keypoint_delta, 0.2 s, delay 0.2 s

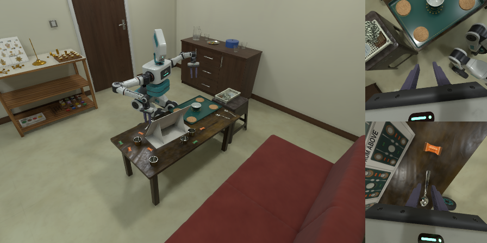R -312 1192 1607, 0 100 0, -92 0 40, 34. L 155 1027 2307, 8 97 -25, -95 0 -31, 45. Base. Camera 1245, 1 59 81, 100 -2 0

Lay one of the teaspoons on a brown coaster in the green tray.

R501539511501500499501500499 L500500500 B500500500
